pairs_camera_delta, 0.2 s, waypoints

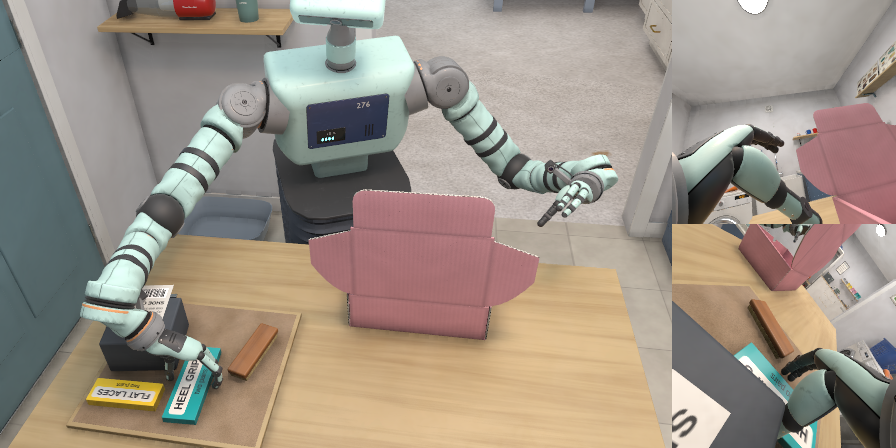R -244 262 1016, 4 82 57, 99 4 -13, 70, tips 13 -2 105, 18 80 106, 3 80 105. L 399 -15 1098, -72 66 -19, -4 24 97, 81, tips 13 10 103, 18 -89 104, 3 -90 105. Base. Camera 843, -5 -79 -61

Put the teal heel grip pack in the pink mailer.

R: position x=+1 y=+7 z=+5 rotation rx=-0.1 ry=-0.1 rz=+0.1 grip=-19 thumb thumb_x=+0 thumb_y=+9 thumb_z=-1 index index_x=+0 index_y=-11 index_z=-1 middle middle_x=+0 middle_y=-12 middle_z=+0 | L: position x=+1 y=+0 z=+0 | base forward=+0 left=+0 turn_left=+0.0
